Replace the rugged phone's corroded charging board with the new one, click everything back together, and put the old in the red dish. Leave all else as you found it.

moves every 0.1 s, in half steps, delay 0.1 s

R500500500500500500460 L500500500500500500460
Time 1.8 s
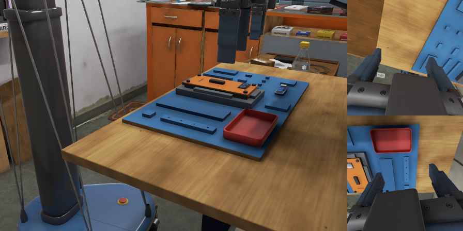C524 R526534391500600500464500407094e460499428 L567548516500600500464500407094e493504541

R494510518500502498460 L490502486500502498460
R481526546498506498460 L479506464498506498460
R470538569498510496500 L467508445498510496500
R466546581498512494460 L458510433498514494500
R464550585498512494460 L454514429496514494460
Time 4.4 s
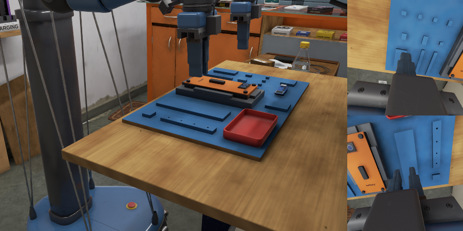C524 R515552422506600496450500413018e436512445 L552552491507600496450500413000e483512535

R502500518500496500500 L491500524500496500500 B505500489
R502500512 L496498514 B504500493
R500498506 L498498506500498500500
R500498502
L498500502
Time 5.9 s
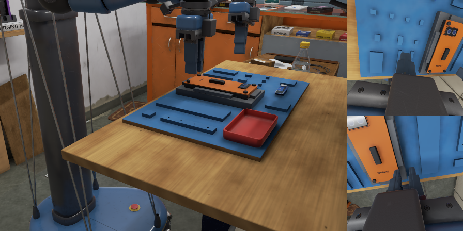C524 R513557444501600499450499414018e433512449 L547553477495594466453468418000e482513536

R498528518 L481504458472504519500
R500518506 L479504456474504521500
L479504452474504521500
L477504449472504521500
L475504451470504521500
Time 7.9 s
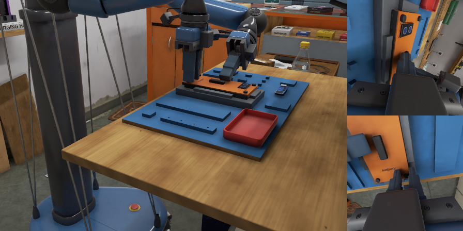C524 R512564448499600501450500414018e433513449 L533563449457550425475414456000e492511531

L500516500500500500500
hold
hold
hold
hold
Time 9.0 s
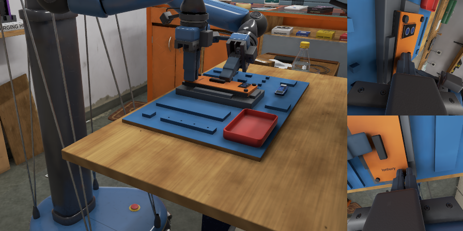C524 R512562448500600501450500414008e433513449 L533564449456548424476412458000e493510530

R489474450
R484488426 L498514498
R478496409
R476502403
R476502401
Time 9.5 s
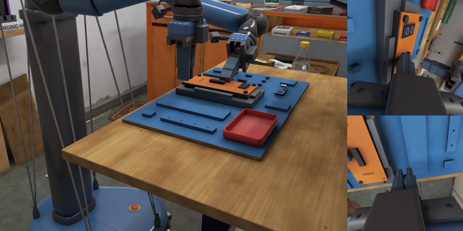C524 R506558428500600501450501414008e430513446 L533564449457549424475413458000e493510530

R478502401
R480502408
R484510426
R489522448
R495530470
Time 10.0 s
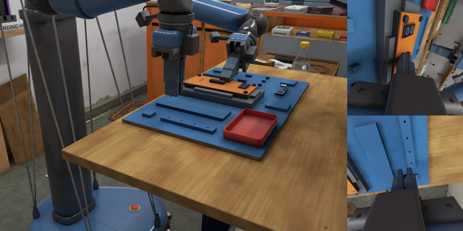C524 R500561406500600501450501414007e431513442 L533564449457549424475413458000e493510530

R500530486
R502520496
hold
hold
hold
hold
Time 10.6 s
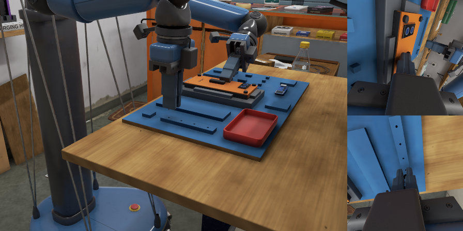C524 R500565405500600500450500414008e430513442 L533564449457549424475413458000e493510530

R502502498
R504502496
hold
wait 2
R502512498
R500524498500498500500
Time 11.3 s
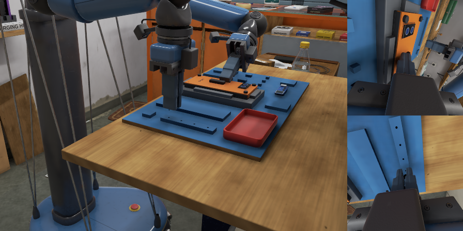C524 R500566405500600500450500414008e431513442 L533564449457549424475413458000e493510530

R500522498
R502514498
R502512498
R502510498
R502508498
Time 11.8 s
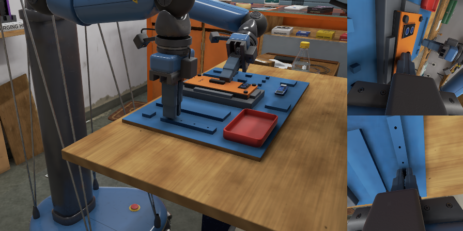C524 R500570404500600500450500413007e430513442 L533564449457549424475413458000e493510530

R502506498
hold
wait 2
R502502498500500500511
hold
hold
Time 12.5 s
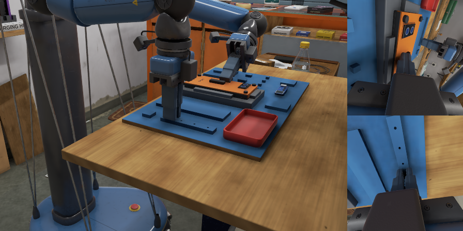C524 R500570404500600500450500413013e430513442 L533564449457549424475413458000e493510530

hold
R502496500
R502488500
R504472502
R506450508
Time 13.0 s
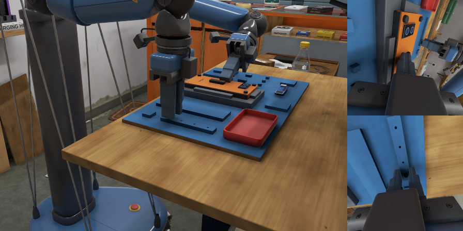C524 R500567405500600500450500413019e430513442 L533564449457549424475413458000e493510530

R513448530
R525466565
R532484591
R534496599
R536502601
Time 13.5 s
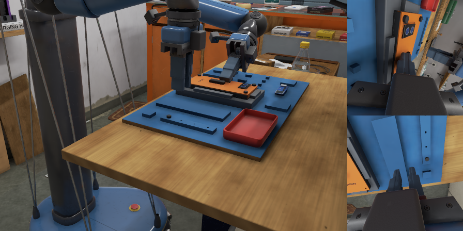C524 R507559423500600500450500413019e431513445 L533564449457549424475413458000e493510530

R538502601
R538502601
R536502603
R534502597
R532502587
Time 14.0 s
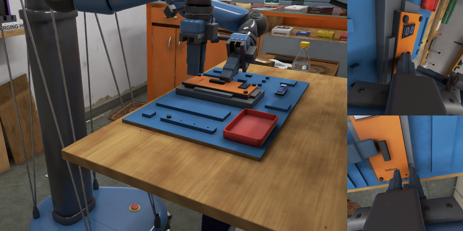C524 R516559451500600500451499413019e438512450 L533564449457549424475413458000e493510530

R524512567
R517524538
R508530514
R504524502
R502514498
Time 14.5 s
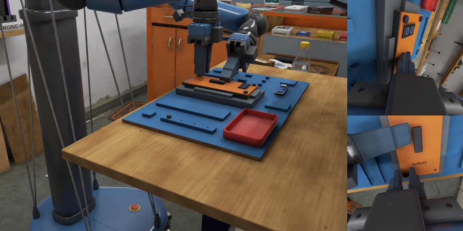C524 R520564462500600500450500413019e441511452 L533564449457549424475413458000e493510530

R502506498
hold
hold
R502500498500500500482
hold
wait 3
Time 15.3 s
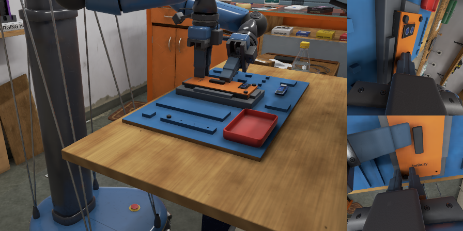C524 R520565461500600500450500413013e441511452 L533564449457549424475413458000e493510530

hold
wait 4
R502496498
R502488498
R502480498
R502476494 L498514500
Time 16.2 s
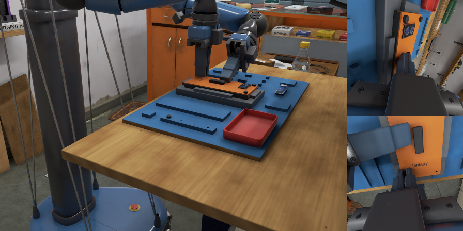C524 R520564461500600500450500413008e441511452 L533564449456549424475413458000e493510530

R497478472
R489480444
R484488418
R482498400
R480502392
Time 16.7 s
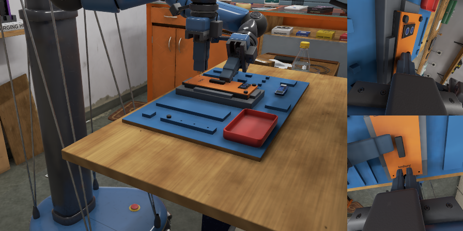C524 R517558447500600501450501413008e438512448 L533564449457549424475413458000e493510530

R480502392
R478502391
R478502391
R480502394
R482504398
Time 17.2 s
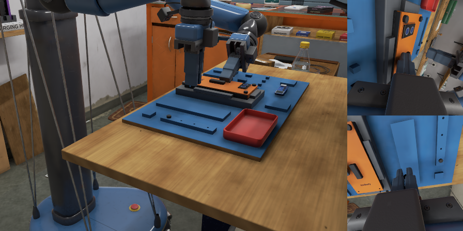C524 R511558418500600501450501413008e436512442 L533564449457549424475413458000e493510530

R486510418
R491518440
R497530464
R498534484
R500522494
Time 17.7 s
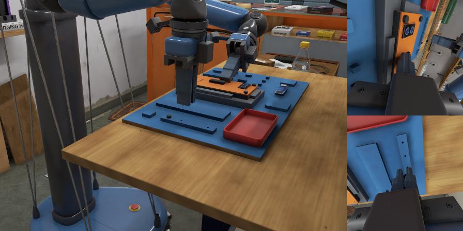C524 R507563401500600500451500413008e437511438 L533564449457549424475413458000e493510530

R502508498
hold
hold
R502514500
R500524500
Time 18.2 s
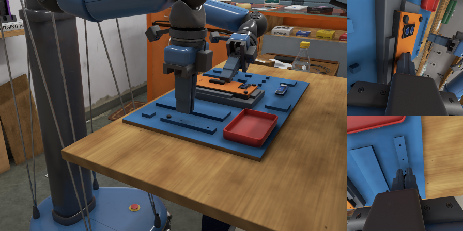C524 R507566401500600500450500413008e437511438 L533564449457549424475413458000e493510530

R502522500
R502514500
R502510498
R502510498
R502508500
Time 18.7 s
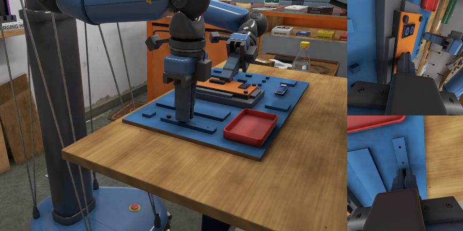C524 R507570401500600500450500413008e437511439 L533564449457549424475413458000e493510530

R502506500
hold
hold
R502502498500502500511
hold
R502502498500500500500
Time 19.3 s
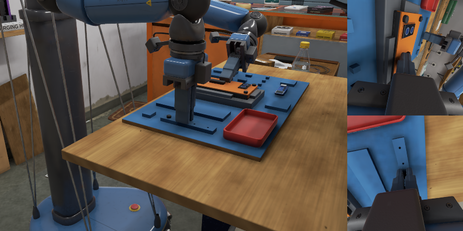C524 R507571401500600500450500414008e437511439 L533564449457549424475413458000e493510530

hold
R502500500
R502492500
R502480500
R506464502
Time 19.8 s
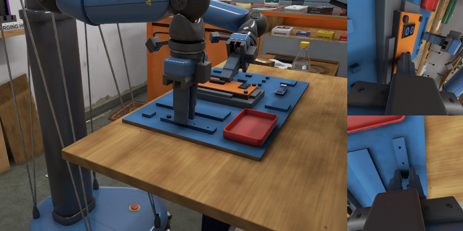C524 R507569401500600500450500413019e437511439 L533564449457549424475413458000e493510530

R512450506
R533456525
R553472545
R567486560
R573496564
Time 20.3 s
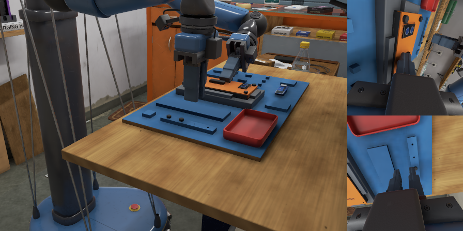C524 R515559408500600500450500413019e443509439 L533564449457549424475413458000e493510530

R575502564
R575502564
R573500564
R573500566
R573500566
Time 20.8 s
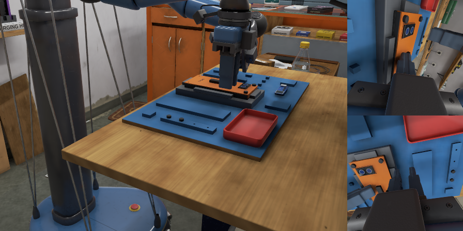C524 R535559426500600500450499413019e459503442 L533564449457549424475413458000e493510530

R573502564
R565504555
R553506545
R533516527
R516526510
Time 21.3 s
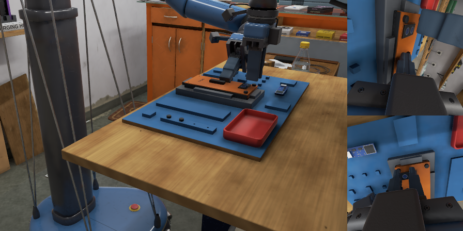C524 R552560442500600500450500413019e474494446 L533564449457549424475413458000e493510530

R506526502
R504518500
hold
R500504498
R500502498500500500482
